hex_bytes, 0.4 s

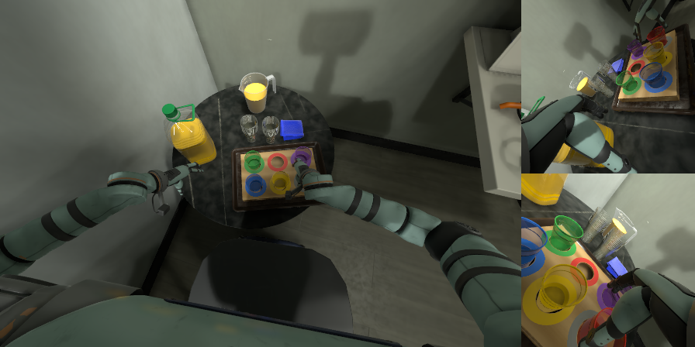R 107 632 218, 0 100 0, -12 0 99, 81, tips 12 -8 104, 18 86 105, 3 87 106. L -266 556 178, 0 100 0, -56 0 -83, 81, tips 13 10 103, 18 -89 104, 3 -89 105. Base. Head 9 50. Camera 1158, -5 94 34, 100 5 0

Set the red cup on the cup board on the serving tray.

5FB7E48118008008000008008008008008008008008008008047FE7FE800800800000800800800800800800800800800800800800800800
